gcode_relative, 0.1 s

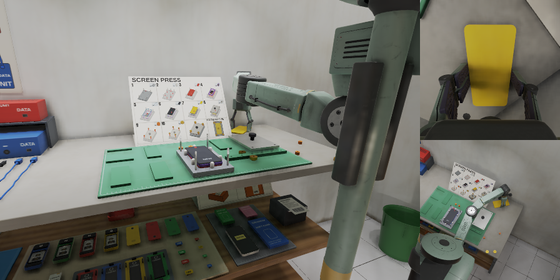R 910 -85 16, 0 0 -100, 73 68 0, 74. Base. Camera -124 464 284, 90 -33 -28, -34 -94 1

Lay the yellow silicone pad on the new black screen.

G91 G1 X-0.1 Y0.0 Z10.1 A0.0 B0.0 C0.0 S68.8
